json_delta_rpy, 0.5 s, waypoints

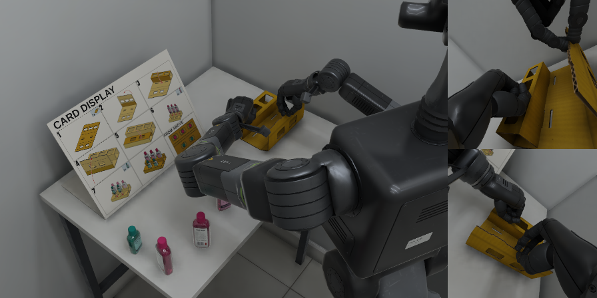R 545 -81 97, 6 4 -100, 88 47 7, 0, tips 15 41 121, 23 53 124, 3 53 124, -10 43 56, -22 42 51. L 629 9 37, 38 -32 -87, -69 53 -50, 0, tips 34 -68 97, 21 -43 63, 6 -41 64, -10 -37 58, -22 -37 55. Base. Camera -408 528 1074, 65 -27 -71, -39 -92 0

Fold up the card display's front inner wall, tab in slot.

{"right": {"position": {"x": 16.8, "y": 8.7, "z": -7.5}, "rotation": {"roll": -9.5, "pitch": 16.3, "yaw": -1.7}, "thumb": {"thumb_x": 4.4, "thumb_y": 23.5, "thumb_z": -11.5}, "index": {"index_x": -2.0, "index_y": -10.6, "index_z": -4.7}, "middle": {"middle_x": 2.8, "middle_y": -10.6, "middle_z": -5.4}, "ring": {"ring_x": -0.1, "ring_y": 0.3, "ring_z": 0.4}, "little": {"little_x": 0.3, "little_y": 0.0, "little_z": 0.0}}, "left": {"position": {"x": -1.2, "y": 2.1, "z": -19.2}, "rotation": {"roll": 1.3, "pitch": -0.4, "yaw": 0.2}, "thumb": {"thumb_x": -1.3, "thumb_y": 15.0, "thumb_z": 11.1}, "index": {"index_x": 0.1, "index_y": 0.4, "index_z": 0.2}, "middle": {"middle_x": 0.2, "middle_y": -0.2, "middle_z": -0.2}, "ring": {"ring_x": 0.0, "ring_y": 0.6, "ring_z": 0.6}, "little": {"little_x": 0.0, "little_y": -0.3, "little_z": -0.5}}}
